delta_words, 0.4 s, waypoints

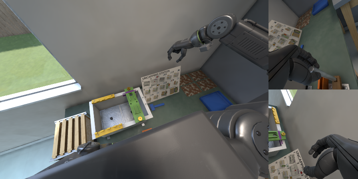R 214 319 398, 0 100 0, -81 0 58, 27, tips 12 19 104, 20 59 105, 5 59 105, -8 34 56, -18 33 50. L 152 733 63, 0 100 0, -65 0 -76, 7, tips 13 -29 104, 20 -48 105, 5 -48 105, -8 -33 51, -18 -33 46. Base. Head -19 57. Camera 865, 0 84 54, 100 0 0

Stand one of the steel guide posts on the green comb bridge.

R right 0 tipaway 0t500500500i500499500m500500500r500500500l500500500 L up 7 tipaway 0 close 7t501485495i499506498m500508496r500499497l500499498 B500500500 E500500
